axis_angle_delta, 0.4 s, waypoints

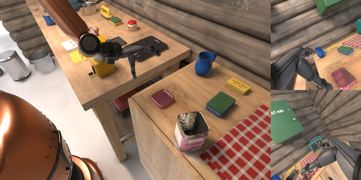R 328 -458 244, 87 48 -10, 49 -86 13, 81, tips 13 -10 103, 18 89 104, 3 90 105, -11 90 102. L 587 -34 151, 34 -47 -82, -93 -4 -36, 81, tips 13 22 97, 18 -100 98, 3 -101 99, -10 -101 96. Camera 322 -424 526, 32 61 -73, 83 -55 -10

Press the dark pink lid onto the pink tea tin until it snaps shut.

right position: 0.0 0.0 0.0
left position: 1.4 -4.4 -6.0; rotation: 0.39 0.92 0.00 10.9; thumb: 0.1 -2.1 0.8; index: 0.0 1.3 0.5; middle: 0.0 0.7 0.3; ring: 0.0 0.2 0.2
